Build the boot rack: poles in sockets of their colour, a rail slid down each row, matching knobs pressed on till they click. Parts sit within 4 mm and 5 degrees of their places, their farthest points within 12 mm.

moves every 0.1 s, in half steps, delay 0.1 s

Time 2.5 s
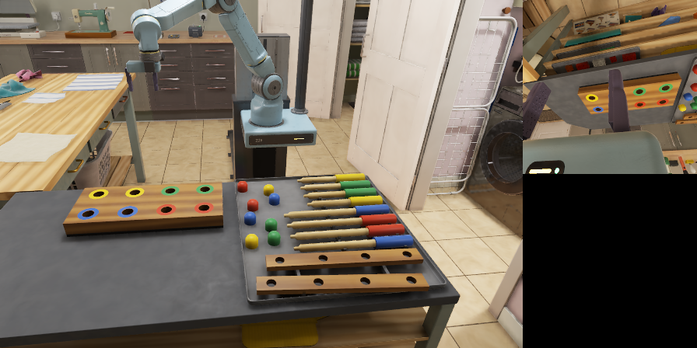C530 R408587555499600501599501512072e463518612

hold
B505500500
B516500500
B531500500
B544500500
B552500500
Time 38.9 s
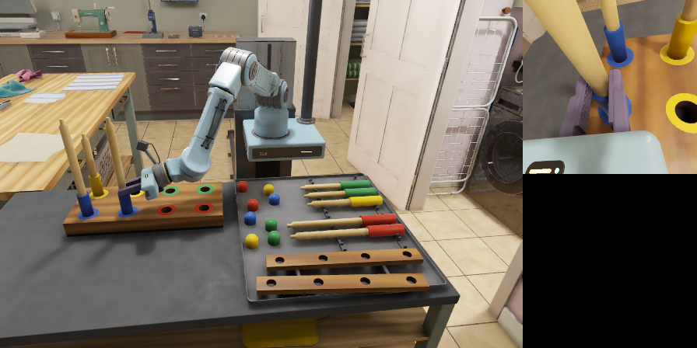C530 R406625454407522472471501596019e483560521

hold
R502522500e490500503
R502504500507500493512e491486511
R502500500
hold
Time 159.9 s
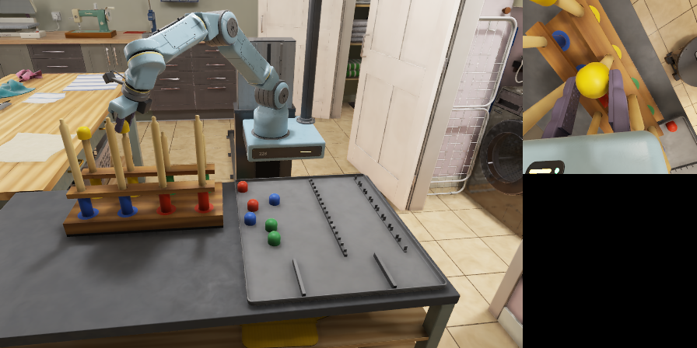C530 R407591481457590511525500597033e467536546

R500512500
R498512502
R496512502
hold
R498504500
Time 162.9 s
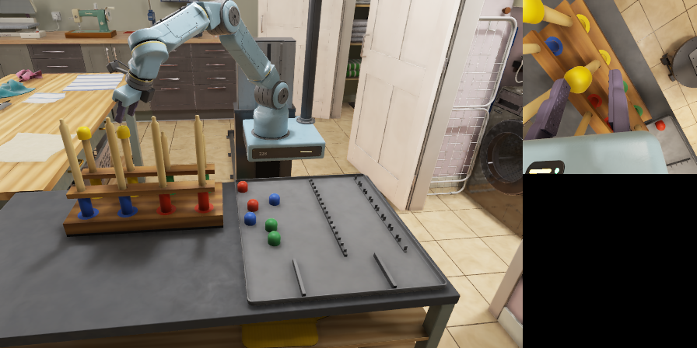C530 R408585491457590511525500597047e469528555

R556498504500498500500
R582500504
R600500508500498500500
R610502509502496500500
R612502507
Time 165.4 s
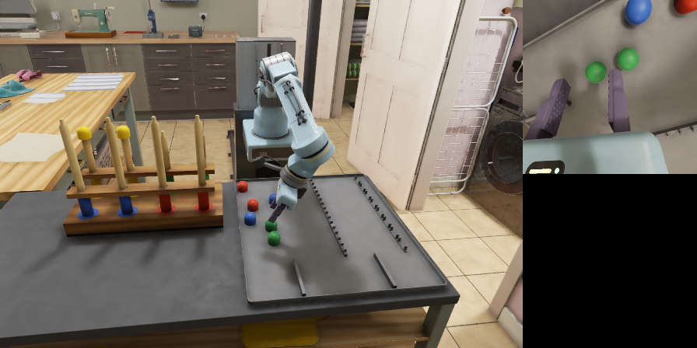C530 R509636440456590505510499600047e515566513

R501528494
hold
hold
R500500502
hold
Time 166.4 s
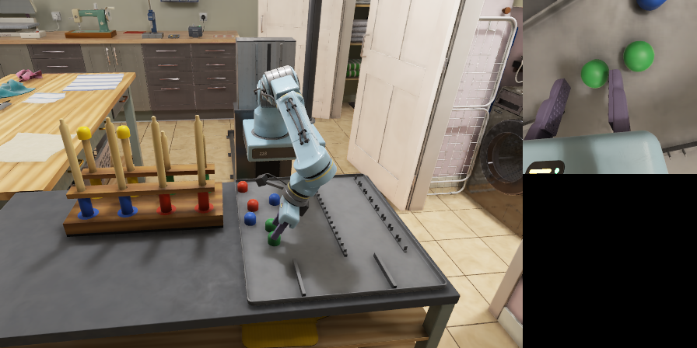C530 R509645439456590505510500600047e515571511

R499532494
R501524494498498500500
R500514496
hold
hold
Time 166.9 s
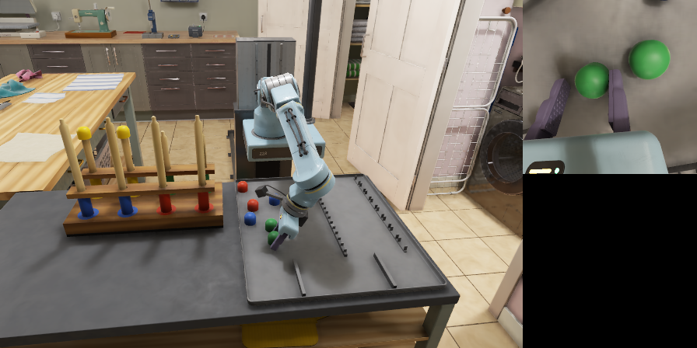C530 R509651438456590504509500600047e515575510

R500500500500500500460
R500500500500500500460
R500500500500500500460
R500498500500500500460
hold
R500500500
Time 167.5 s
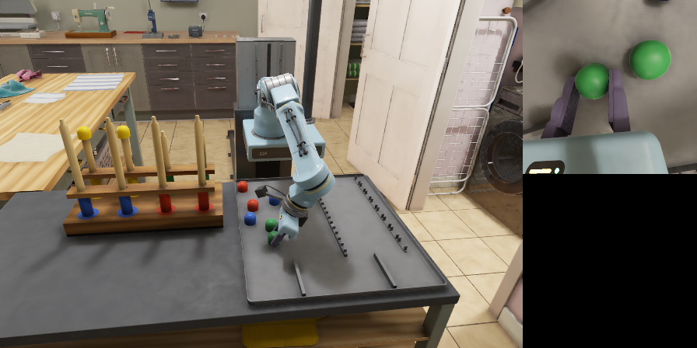C530 R509651438456590504509500600033e515575510

hold
hold
R500472500
R496442504
R484418518500502500500
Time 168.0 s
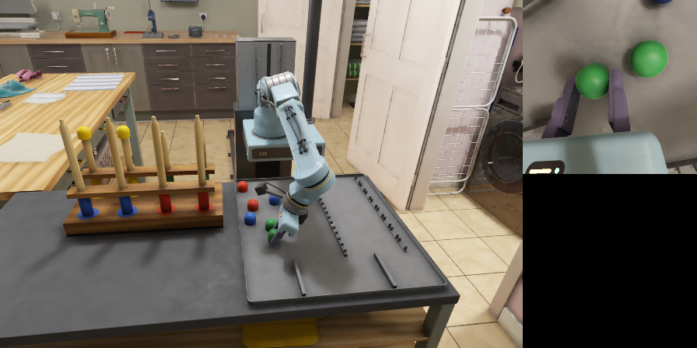C530 R509644438456590504509500600033e515571511

R468414535
R452416549e455406543
R445424558
R440432562502502500500
R442432562
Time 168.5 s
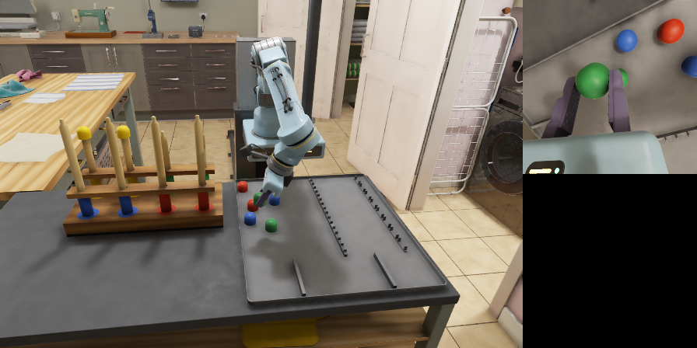C530 R496623452456590504510500599033e505547523

R440430562
R440430562500502500500
R442432562
R440432562
R440432562
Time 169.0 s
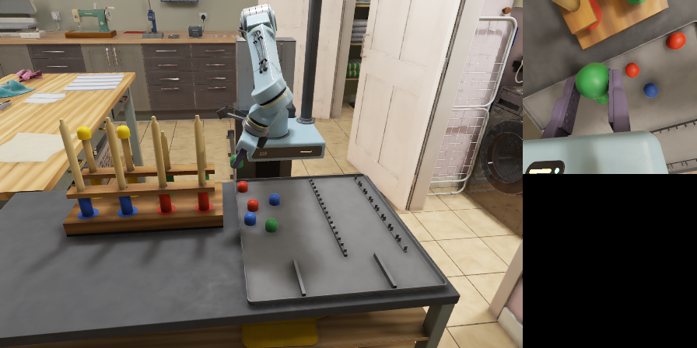C530 R480604469456590505511500599033e497528541

R441432560500502500500
R437434555
R431436552502502500500
R420440543502502500500
R414450528500502500500e470488533
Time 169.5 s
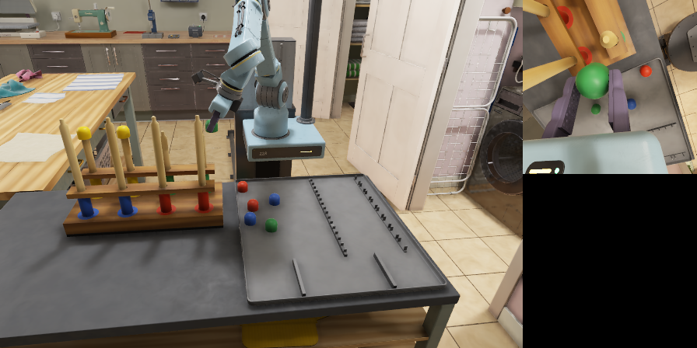C530 R462587484456590506512500599033e492517558

R405472505500502500500
R403498487
R423520483
R450526494
R478516499
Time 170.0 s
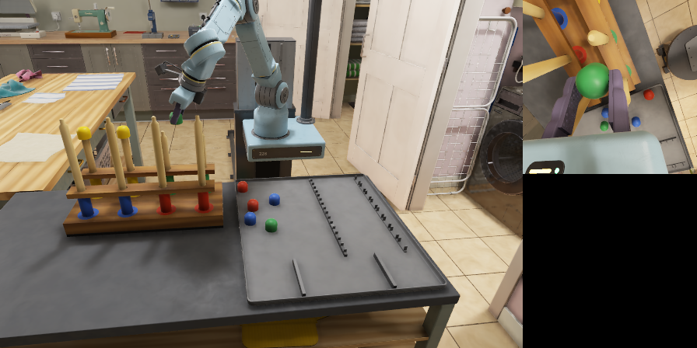C530 R441586483456590507513499599033e483521556

hold
R500500500
hold
R498500500
R486506500
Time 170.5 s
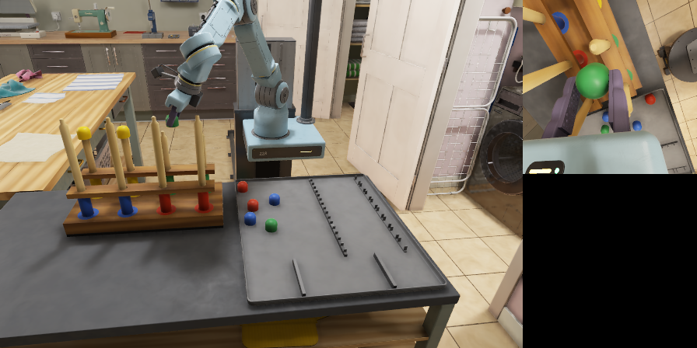C530 R439587483456590506513499599033e482521556

R471510503
R465512506
R469514504
R479514504
R492512501
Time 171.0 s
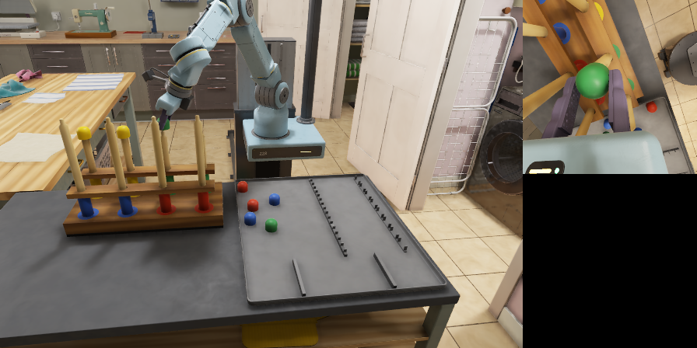C530 R432590484456590507513499599033e479523555

R500510500
R500512500
R500512500
R500512500
hold
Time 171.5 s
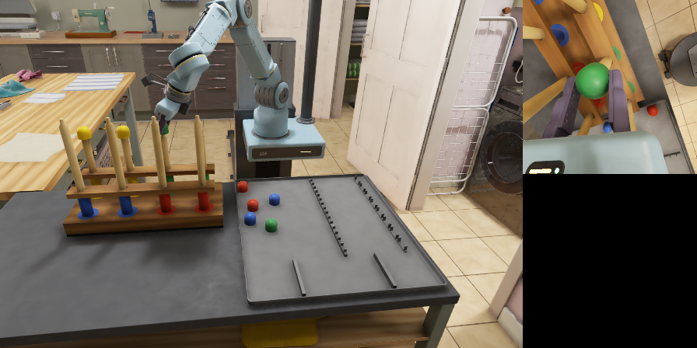C530 R432594484456590506513499599033e478524555

R500504500
hold
hold
R500500500500500500514
hold
hold
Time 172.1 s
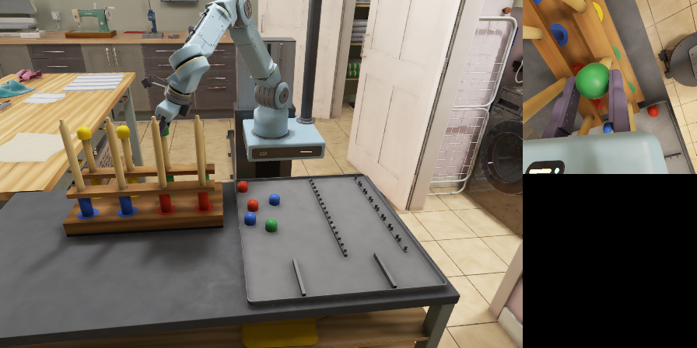C530 R432594484456590506513499599035e478524555

hold
R500496502
R502478504
R501462508
R499464522
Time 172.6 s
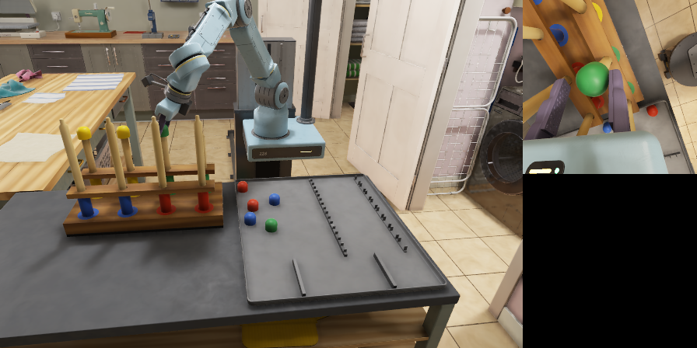C530 R432591485456590506513499599047e479522556

R498478536
R498496536
R499508526
R500510514
R500506504
